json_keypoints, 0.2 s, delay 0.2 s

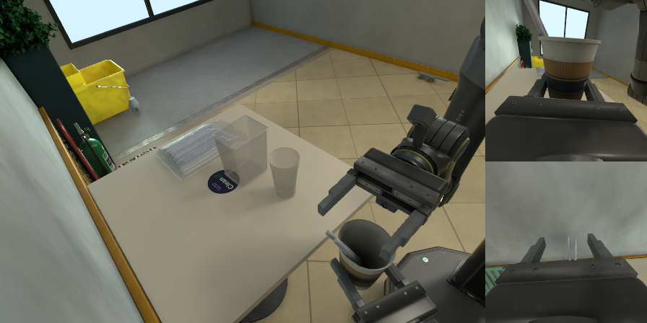R 568 -216 405, 100 1 -9, 1 -100 -3, 84. L 522 -222 249, -32 -94 8, -95 32 0, 66. Camera 789 -114 743, -39 -62 -68, -77 63 -13
{"right": {"points": [448.3, -218.0, 414.8, 567.3, -164.2, 405.9, 568.5, -268.5, 403.3]}, "left": {"points": [560.3, -109.2, 239.1, 481.2, -208.6, 249.3, 562.8, -236.3, 249.1]}}

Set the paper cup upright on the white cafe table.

{"right": {"points": [446.7, -218.3, 414.8, 565.5, -151.8, 406.1, 567.0, -281.6, 402.7]}, "left": {"points": [560.4, -109.3, 239.0, 482.0, -209.0, 249.3, 562.2, -236.1, 249.1]}}
